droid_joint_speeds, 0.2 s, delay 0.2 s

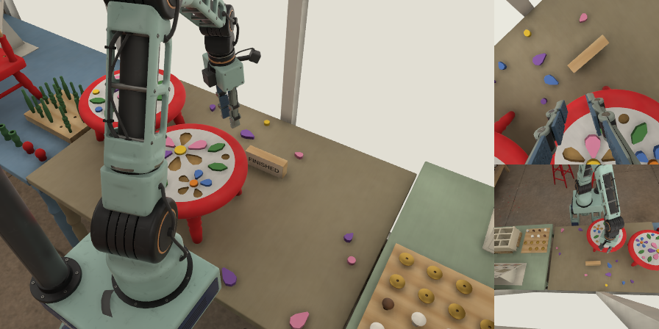R joints -18 24 0 106 -3 46 45, 494 141 215, 8 -2 -100, -41 -91 -1, 36. Torso joints 323. Base. Camera -190 -356 917, 58 37 -73, 54 -84 -1

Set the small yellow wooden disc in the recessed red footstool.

[0.12, 0.66, 0.05, -0.96, -0.01, 0.30, -0.33, 0.74, 0.000, 0.000, 0.000, 0.00]
